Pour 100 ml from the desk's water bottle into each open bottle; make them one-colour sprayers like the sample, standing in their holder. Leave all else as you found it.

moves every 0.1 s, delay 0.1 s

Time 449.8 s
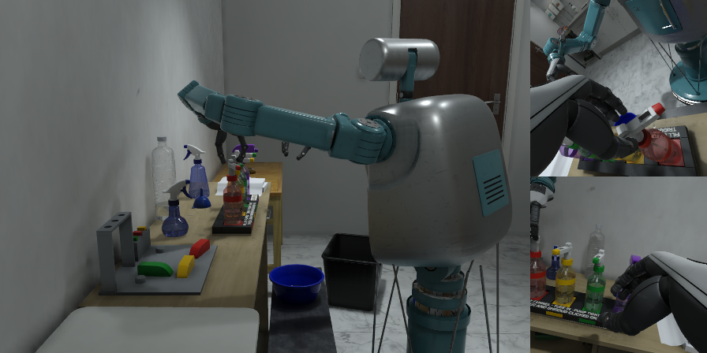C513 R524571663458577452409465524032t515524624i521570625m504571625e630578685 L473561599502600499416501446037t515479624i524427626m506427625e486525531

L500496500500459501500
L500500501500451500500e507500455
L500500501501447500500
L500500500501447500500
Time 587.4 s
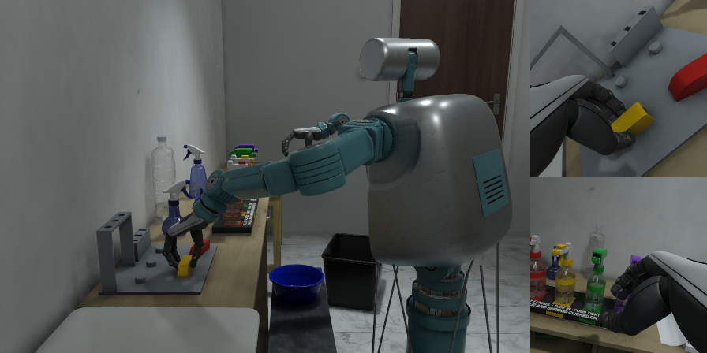C513 R524571663458577452409465524032t515524624i521570625m504571625e630578684 L449612518500600500600500493019t515471624i524437625m506437626e525545466

L499472510500502499500e499502501
L498466522500505498500
L497464538501509497500
L497465548501512496500
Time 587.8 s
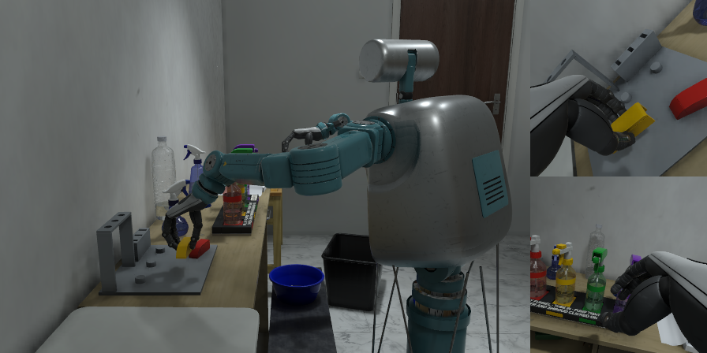C513 R524571663458577452409465524032t515524624i521570625m504571625e630578685 L449599527502600500599498486019t515470624i524437625m506436626e521545469

L497466553501513496500
L497466555501514497500
L499465555501514497500
L500465555501514497500
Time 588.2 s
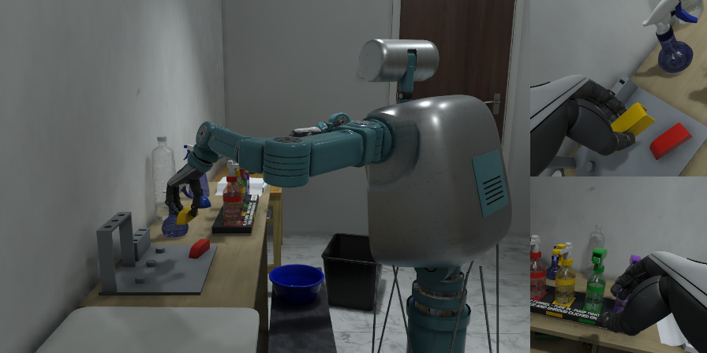C513 R524571663458577452409465524032t515524624i521570625m504571625e630578685 L447585549507600501594493466019t515470624i524437625m506436626e507543479

L500465555501515498500
L501466554501516498500e471486539
L503466554501516498500e475482541
L505466554501517499500e479482542
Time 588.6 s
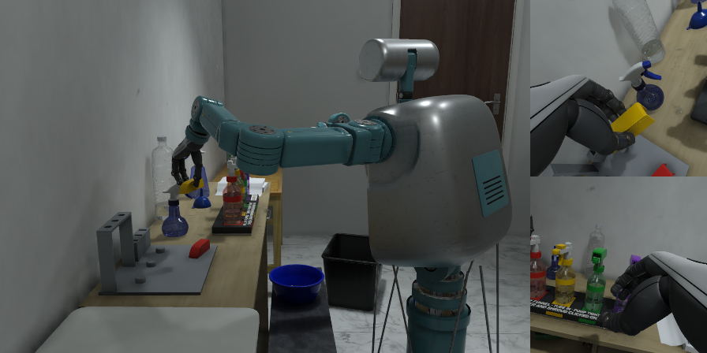C513 R524571663458577452409465524032t515524624i521570625m504571625e630578685 L447570572511599500584491446019t515470624i524437625m506436626e494537496

L507468555501518499500
L509469556501520500500
L513470556502522500500
L517474555502524501500
